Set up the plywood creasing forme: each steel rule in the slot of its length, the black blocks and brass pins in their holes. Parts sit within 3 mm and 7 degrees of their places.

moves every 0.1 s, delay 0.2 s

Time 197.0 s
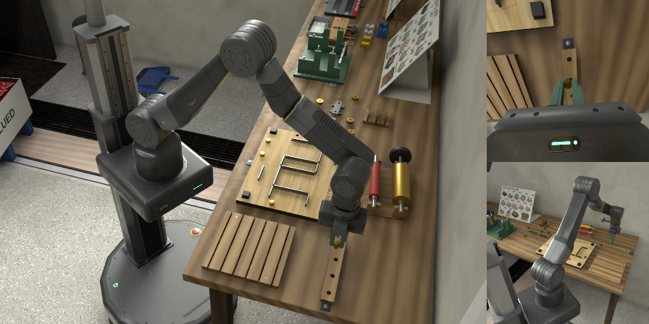C542 R562747446500600500595500469014e504633493

R493499553
R493499553
R493499553
R492500553
R492500553
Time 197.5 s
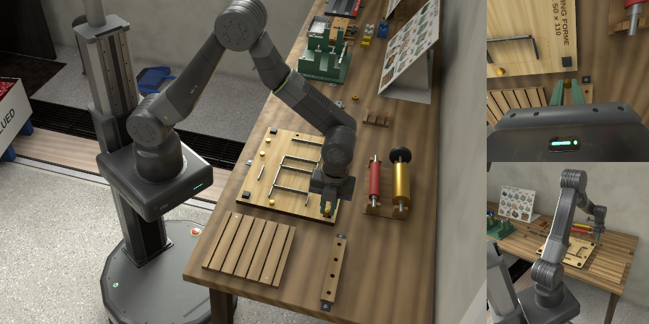C542 R559747474500600500595500469014e500625508

R493499553
R493499553
R493499553
R493499552
R493499552
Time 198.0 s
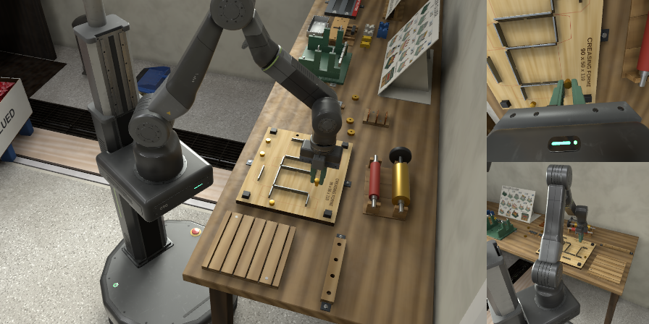C542 R555747504500600500595500469014e495620523

R493499553
R493499553
R492499552
R493499552
R493499553
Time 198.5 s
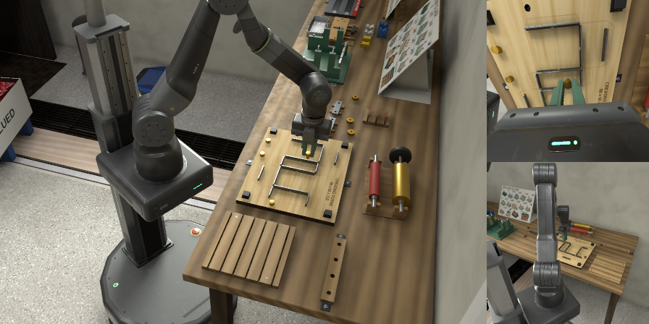C542 R552747533500600500595500469014e491618537

R493500552
R494502547
R495504540
R496508528
R497510517
